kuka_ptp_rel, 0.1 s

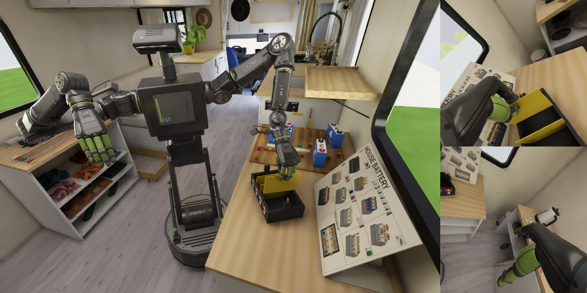R joints 86 63 -46 129 -91 95 -139, 381 -211 382, 0 -1 -100, 92 39 0, 96, tips 15 -12 123, 21 106 124, 4 106 125, -13 107 122, -28 104 102. L joints -23 130 -12 123 18 -18 110, 438 373 183, 10 1 -99, -99 4 -10, 0, tips 15 -38 124, 24 -49 125, 5 -50 125, -11 -43 56, -22 -42 51. Torso joints 455. Base. Camera 958 65 726, -82 12 -56, 19 98 -7

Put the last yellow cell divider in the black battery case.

R: PTP_REL {A1 0.04, A2 -0.09, A3 -0.03, A4 -0.01, A5 -0.03, A6 0.05, A7 0.05}
L: PTP_REL {A1 -1.06, A2 -3.81, A3 1.41, A4 0.97, A5 -2.16, A6 -4.34, A7 -0.42}
